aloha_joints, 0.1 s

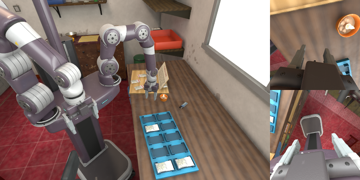R joints -24 -8 6 138 0 44 24, 262 -98 324, 0 0 -100, 0 -100 0, 94. L joints 65 13 66 91 5 10 41, 179 439 63, 1 -1 -100, 94 35 0, 54. Torso joints 756. Base. Camera 696 -228 785, -57 55 -61, 72 69 -4
[1.139, 0.231, 1.158, 1.587, 0.083, 0.173, 0.711, 0.57, -0.419, -0.139, 0.101, 2.404, 0.002, 0.776, 0.417, 1.00, 0.756, 0.000, 0.000, 0.000]

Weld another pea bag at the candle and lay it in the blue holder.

[1.288, 0.319, 1.089, 1.486, -0.001, 0.245, 0.758, 0.57, -0.421, -0.139, 0.101, 2.404, -0.001, 0.776, 0.421, 1.00, 0.756, 0.000, 0.000, 0.000]
